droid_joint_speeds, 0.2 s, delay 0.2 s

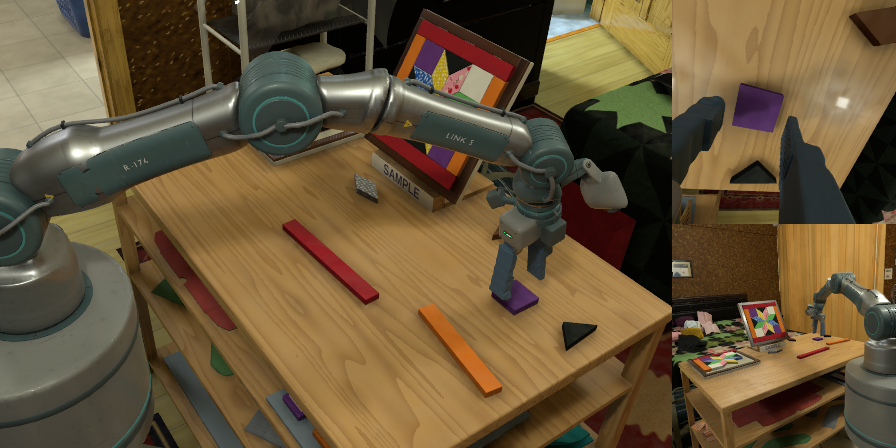R joints 43 63 46 6 61 59, 623 -525 54, 18 -4 -98, 95 -26 19, 63. Torso joints 79. Base. Camera -279 -870 840, 60 52 -61, 66 -75 2

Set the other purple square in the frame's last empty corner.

[-0.01, 0.03, 0.05, -0.01, -0.08, 0.05, 0.30, 0.000, 0.000, 0.000, 0.00]
